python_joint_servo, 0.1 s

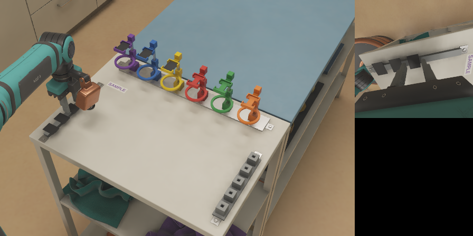R joints -42 -7 115 0 72 111, 443 340 35, 1 -1 -100, 93 37 0, 38. Camera 101 -671 1089, 40 54 -74, 80 -60 -1
arm.servo_j([-0.732, -0.120, 2.004, -0.008, 1.255, 1.930])
arm.gripper.move(0.038)

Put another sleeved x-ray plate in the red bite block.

arm.servo_j([-0.730, -0.119, 2.008, -0.008, 1.251, 1.927])
